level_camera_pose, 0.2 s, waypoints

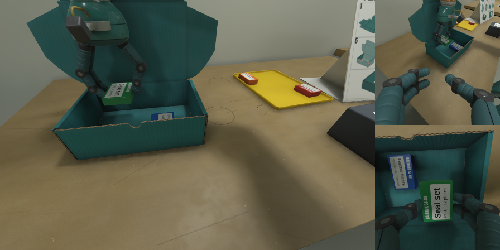R -149 141 292, 0 100 -1, -99 0 -16, 49, tips 0 -34 146, 12 32 146, -12 32 146. L -354 43 88, 52 58 63, 77 0 -63, 27, tips 0 23 145, 12 -22 146, -12 -22 146. Base. Head -26 40. Camera 234, 0 64 77, 100 0 0
R463535323500600499401500484049t500500500i500500500m500500500 L412511272552558563577500437027t500500500i500500500m500500500 B500500500 E500500

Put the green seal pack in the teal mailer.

R462547324500600500401500484035t500511498i500490498m500490498 L411511272552558563577500436027i500500501m500500501 E501500
